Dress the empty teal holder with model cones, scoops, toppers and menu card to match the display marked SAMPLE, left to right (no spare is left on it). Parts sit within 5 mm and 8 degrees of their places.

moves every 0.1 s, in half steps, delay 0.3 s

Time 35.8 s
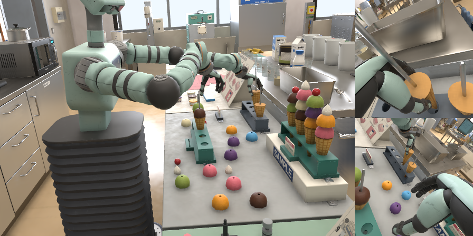C521 R528581532488597522588500548065t513501604i518577605m504578605e484552446 L593604608517594471414500449041t513489604i518436605m503436605e495558636

R522540409491524497500 L428454443500514502500
R522540409491522497500 L418476434500516502500
R522540409491522497500 L416490430500516502500
R522540409491524497500 L416498430498518502500
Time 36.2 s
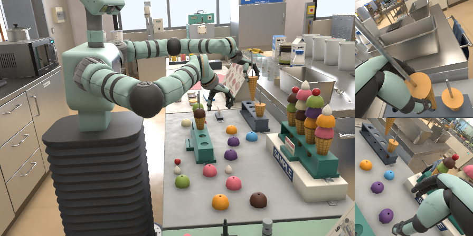C521 R533590512494598518595500532065t513501604i518577605m504578605e474554435 L584586601516594471411501454041t513489604i518436605m503436605e493548643

R522540407491524497500 L416500430498518502500
R522540409492522499500 L416498430500518502500
R522540409492522499500 L414498429500518502500e505490491
R522540409492524499500 L414498429500518502500
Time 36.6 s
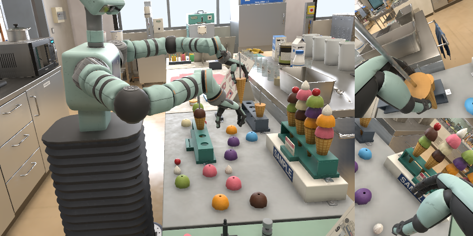C521 R539600491498599514599500515065t513501604i518577605m504578605e465554429 L566584585512594469406501465041t513489604i518436605m503436605e490546648

R522540409490524500500 L416498430500518502500
R522540411490524500500 L416498430500518502500
R522540411492524499500 L414500431501516504500
R523544415492522499500 L416502430500516502500
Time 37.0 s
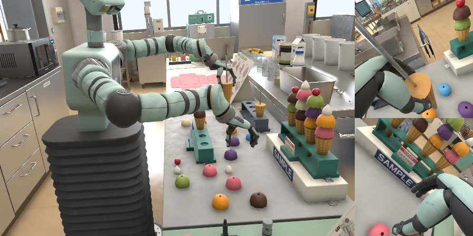C521 R545610471500600508600500497065t513501604i518577605m504578605e460556426 L548584570509595469403501478041t513489604i518436605m503436605e491544647

R520554422492520499500 L416504430500518502500
R515558441494516499500 L423520437500516502500
R507560470 L435546450500512502500
R503546491 L454556467500510500500
